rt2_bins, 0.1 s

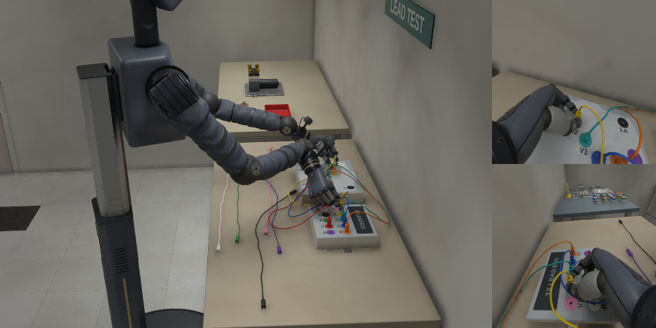R 591 -202 83, 55 -35 -76, -56 -83 -2, 2, tips 15 34 124, 16 57 126, 7 44 66, -10 42 59, -21 40 53. L 714 77 85, 20 -62 -76, -96 -28 -2, 1, tips 14 -35 125, 16 -57 126, 7 -44 65, -10 -43 58, -22 -41 53. Base. Camera -218 -1632 1008, 29 85 -43, 94 -34 -2

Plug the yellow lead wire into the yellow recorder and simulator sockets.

0 128 128 127 128 128 128 255 128 128 128 128 128 128 128 128 128 128 128 128 128 128 128 128 128 126 128 128 128 255 127 129 128 128 127 128 128 127 127 128 127 127 128 127 127 128 128 128
